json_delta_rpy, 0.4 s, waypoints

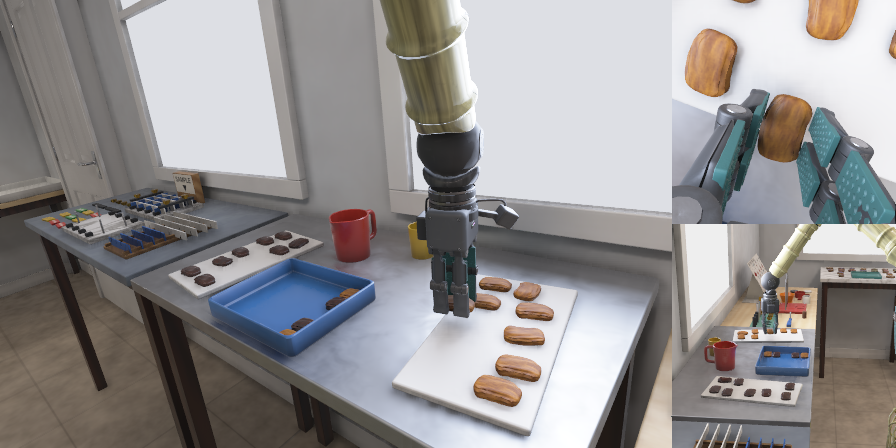R 709 -422 61, 1 1 -100, -97 -23 -1, 35. Base. Camera 193 -710 391, 67 68 -32, 68 -73 -12

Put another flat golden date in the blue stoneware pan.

{"arm": {"position": {"x": -61.1, "y": 134.9, "z": 12.8}, "rotation": {"roll": -0.3, "pitch": -0.1, "yaw": -7.9}, "grip": 0.30}, "base": {"forward": 0.1, "left": 0.0, "turn_left": 0.0}}
